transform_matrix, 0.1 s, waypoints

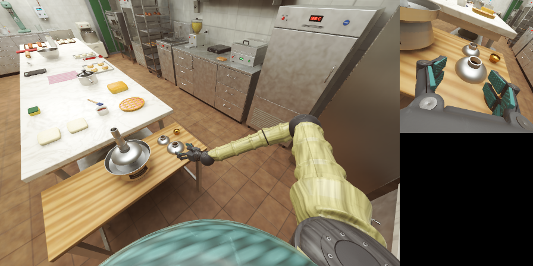R 760 -103 95, 77 49 -41, 54 -84 0, 88. Camera 128 -26 863, 69 -22 -69, -30 -95 0
matrix: 0.345 0.539 0.769 0.760 0.223 -0.843 0.490 -0.103 0.912 0.002 -0.411 0.095; gripper: 0.088

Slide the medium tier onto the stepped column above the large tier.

matrix: 0.346 0.538 0.769 0.789 0.223 -0.843 0.490 -0.113 0.912 0.002 -0.411 0.093
